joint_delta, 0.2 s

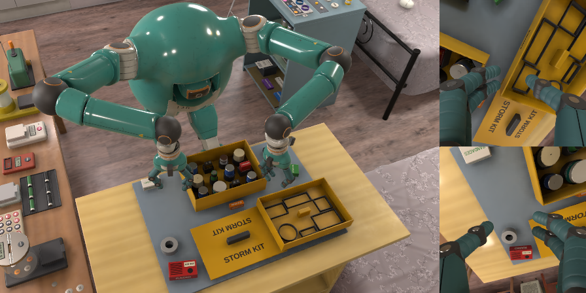R joints 138 76 -100 112 108 -79 -11, 485 -195 874, 0 0 -100, 30 95 0, 53, tips 0 -35 146, 12 35 147, -12 35 147. L joints 125 56 -89 98 -86 84 93, 548 124 824, 8 10 -99, 91 41 11, 34, tips 0 26 145, 12 -24 146, -12 -24 147. Torso joints 335. Base. Camera 1184 -361 1893, -59 26 -76, 37 93 3

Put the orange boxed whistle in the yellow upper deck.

R499415494461501525511499t500501500i500500500m500500500 L480503508404514492318501t500500500i500500500m500500500 B500500500
